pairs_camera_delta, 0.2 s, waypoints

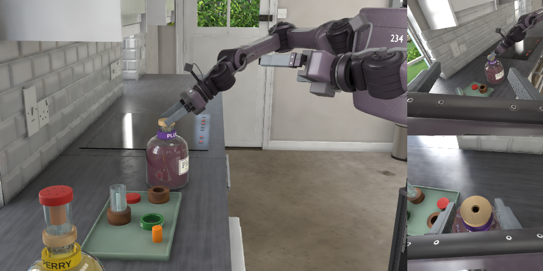R -110 -51 1330, -80 60 -1, -22 -28 94, 62. L 163 -132 874, -65 -15 74, 72 16 67, 110. Camera 1441, 1 -96 -28

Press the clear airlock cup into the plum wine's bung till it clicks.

R: position x=+9 y=-10 z=-2 | L: position x=+0 y=+0 z=+0 rotation rx=+0.0 ry=+0.0 rz=+0.1
